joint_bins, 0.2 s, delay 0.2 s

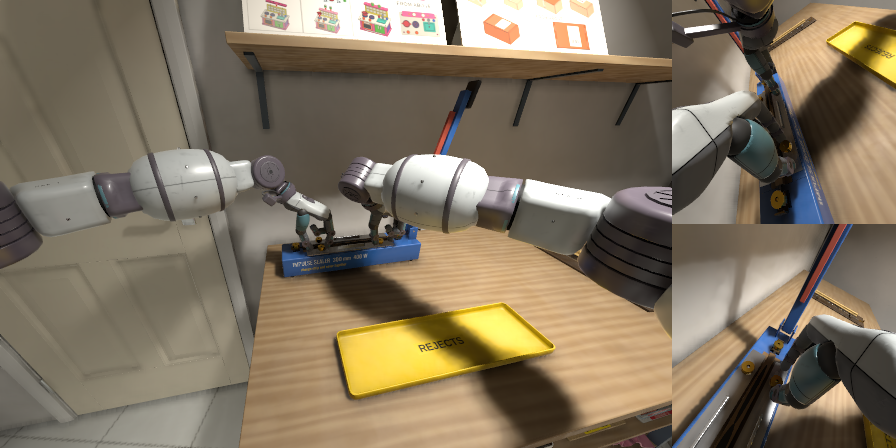R joints 131 14 -93 79 57 -103 123, 903 21 98, 17 6 -98, 52 -85 3, 19, tips 23 28 155, 23 80 155, 9 54 93. L joints -46 126 83 93 111 -54 -26, 816 218 97, 1 -3 -100, -52 85 -3, 15, tips 22 -36 153, 23 -88 156, 9 -55 93. Torso joints 288. Base. Head 14 26. Camera 265 23 448, 87 22 -44, 24 -97 0

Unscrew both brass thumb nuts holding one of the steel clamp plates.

127 121 129 123 127 126 129 11 129 128 129 128 128 128 128 128 128 128 128 128 128 128 128 128 20 128 128 128 128 130 128 128 128 128 128 128 128 128 128 128
